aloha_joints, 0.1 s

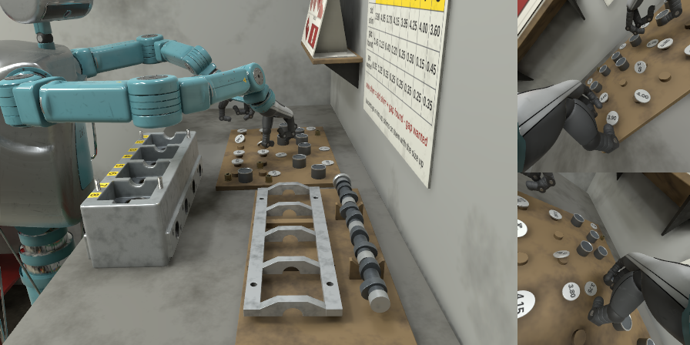R joints 105 36 -93 82 75 -53 27, 667 -153 47, 3 1 -100, 90 43 3, 23, tips 17 20 107, 17 73 108, 6 44 74. L joints 108 33 -96 102 59 -66 64, 600 92 54, 3 -1 -100, -97 23 -3, 23, tips 16 -21 107, 17 -73 107, 6 -43 74. Torso joints 203. Base. Camera 364 -1242 430, 20 90 -38, 97 -23 -4
[1.889, 0.574, -1.675, 1.779, 1.033, -1.150, 1.118, 0.24, 0.016, -0.021, 0.107, 0.017, -0.073, 0.107, 0.006, -0.043, 0.074, 1.832, 0.628, -1.632, 1.438, 1.316, -0.918, 0.470, 0.24, 0.017, 0.020, 0.107, 0.017, 0.073, 0.108, 0.006, 0.044, 0.074, 0.203, 0.000, 0.000, 0.000]

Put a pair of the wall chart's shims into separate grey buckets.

[1.870, 0.588, -1.681, 1.746, 1.028, -1.104, 1.077, 0.24, 0.016, -0.021, 0.107, 0.017, -0.074, 0.107, 0.006, -0.043, 0.075, 1.819, 0.608, -1.642, 1.406, 1.317, -0.884, 0.453, 0.24, 0.017, 0.020, 0.107, 0.017, 0.074, 0.108, 0.006, 0.044, 0.074, 0.203, 0.000, 0.000, 0.000]
